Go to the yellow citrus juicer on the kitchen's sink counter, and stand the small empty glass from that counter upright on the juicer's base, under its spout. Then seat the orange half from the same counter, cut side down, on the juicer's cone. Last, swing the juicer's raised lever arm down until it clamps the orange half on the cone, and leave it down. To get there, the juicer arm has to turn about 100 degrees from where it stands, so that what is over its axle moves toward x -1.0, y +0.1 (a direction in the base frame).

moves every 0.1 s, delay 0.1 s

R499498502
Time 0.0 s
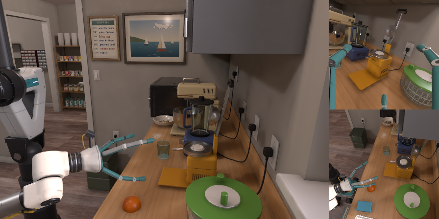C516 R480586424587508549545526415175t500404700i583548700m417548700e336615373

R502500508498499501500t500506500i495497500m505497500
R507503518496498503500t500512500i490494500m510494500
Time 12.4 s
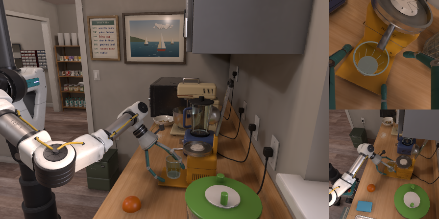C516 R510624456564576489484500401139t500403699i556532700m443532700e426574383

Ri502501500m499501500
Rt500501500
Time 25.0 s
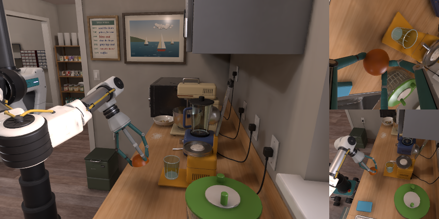C516 R482601444556583490582444487044t500444701i512508700m487509700e424547364

R552466535500500495500
R553469535
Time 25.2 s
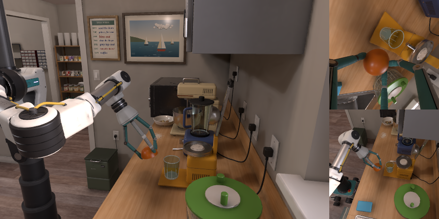C516 R490595449558581490579441487044t500444701i512508700m487509700e428544370

R552472533
R549474531500499498500
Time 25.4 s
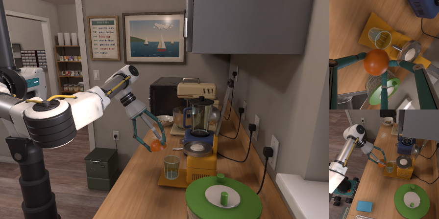C516 R499590454560579490578439487044t500444701i512508700m487509700e433541377

R540479526
R530484520
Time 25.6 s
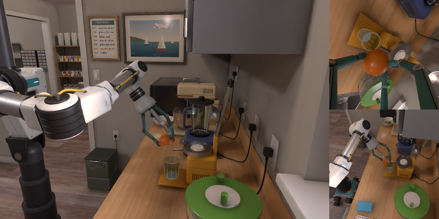C516 R508586459560579490578439487044t500444701i512508700m487509700e436539383

R517490512500500499500
R508494506
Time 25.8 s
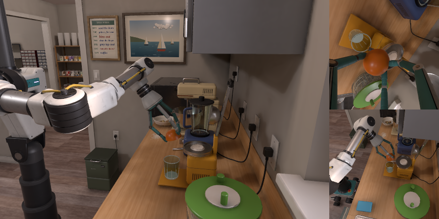C516 R514583463561579490578439487044t500444701i512508700m487509700e438537388

hold
hold
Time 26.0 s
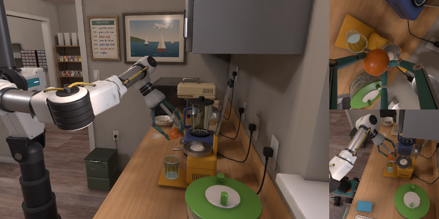C516 R516582464561579490578438487044t500444701i512508700m487509700e439536389

hold
hold
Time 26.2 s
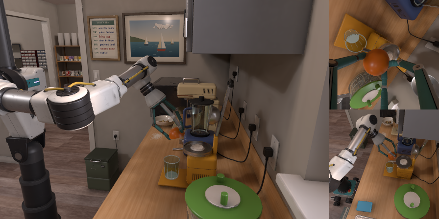C516 R516582464561579490577438487044t500444701i512508700m487509700e439536389

R508501500501500504500
R520503498501500509500
R533505496502500514500
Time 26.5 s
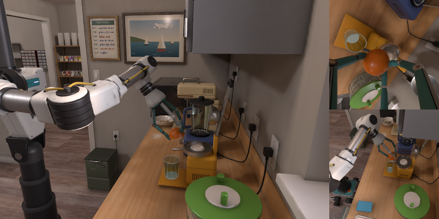C516 R517582464560579490578439487044t500444701i512508700m487509700e439536390

R543507494502500517500
R547508493503499518500
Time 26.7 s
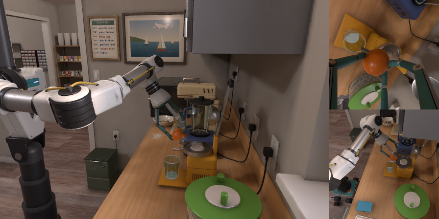C516 R521583463555583491582445486044t500444701i512508700m487509700e440536392

R547509493503499518500
R538513494503500515500
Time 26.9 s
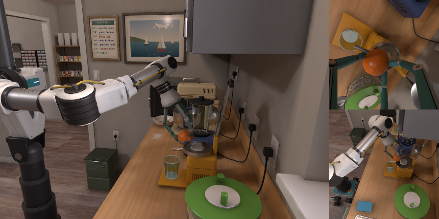C516 R528585462546589492588454486044t500444701i512508700m487509700e441535398

R528516496502500511500
R517517498501500506500
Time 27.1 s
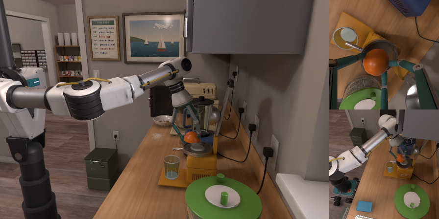C516 R535587461536593494592463485044t500444701i512508700m487509700e443534406

R509514498501500503500
hold
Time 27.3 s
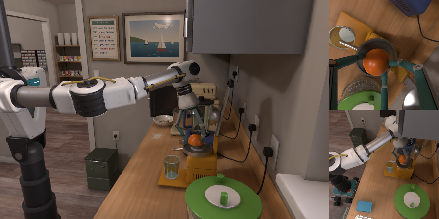C516 R538591460532595495594468485044t500444701i512508700m487509700e444534411

hold
R499500501
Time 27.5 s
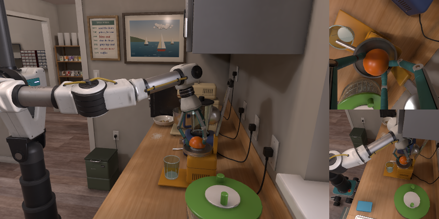C516 R539593460530595495594469485044t500444701i512508700m487509700e444535412

hold
hold
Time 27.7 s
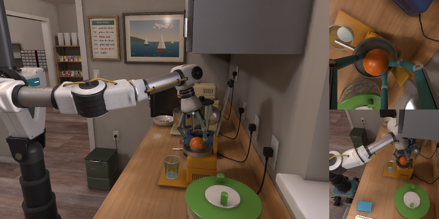C516 R540593460531595496594469485044t500444701i512508700m487509700e444535412

R498498501499500500500t500510500i500499500m501499500
Rt500499500i500500501m500500501
R497497502i501500500m499500500
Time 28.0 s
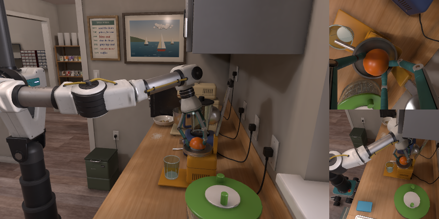C516 R540593460531595495594469485045t500445701i512509700m486509700e444535412

R497496502t500498500i501499499m499499499
R494491502t500498500i502500499m498500499
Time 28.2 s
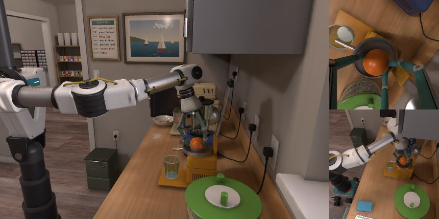C516 R539593460531595495594469485048t500443701i513510701m485510701e444535412

R490486502499501498500t500498500i503501499m497500499
R482478504499502494500t500490500i511505500m489505500e497502480
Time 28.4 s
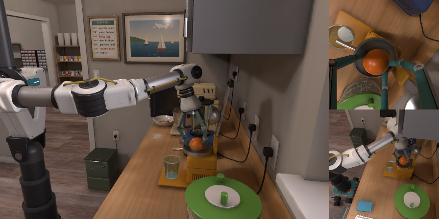C516 R539593460531595495594469485049t500442701i513509700m485511700e444534412

R474474505499504490500t500485499i519510500m481510500e495501469
R466473506500506485500t500482499i526514500m475514500e492503459
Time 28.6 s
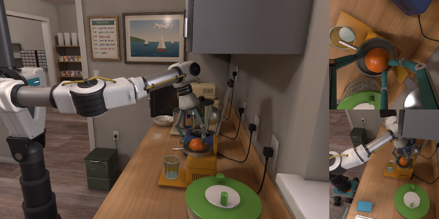C516 R537590460533594494593467484057t500438701i517511700m481512700e444534409

R461475506501508482500t500484499i528516500m473516499
R460476506502509480500t500491499i521512499m480511499
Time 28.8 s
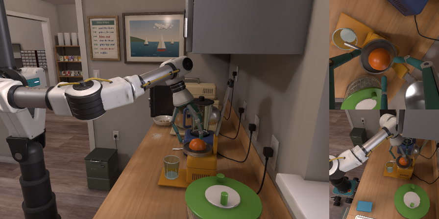C516 R533585461540592493590460482089t500426700i533519700m466520700e443534403

R461477507503510479500t500498499
R468477507505510479500t500502500
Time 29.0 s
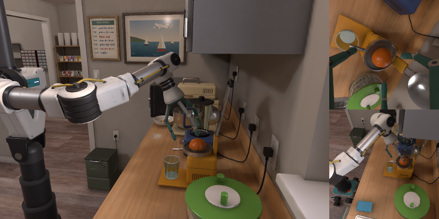C516 R527581462549587491584450477120t500417700i550529700m449530700e441534396

R475477506506511480500t500504500
R484476504507512481500t500504500
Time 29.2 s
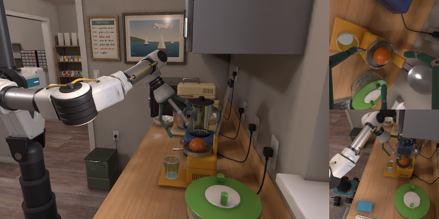C516 R523577462559580490575441472124t500418699i553531699m446531699e439534392

R492475502509513482500t500504500
R500474502511513483500t500504500
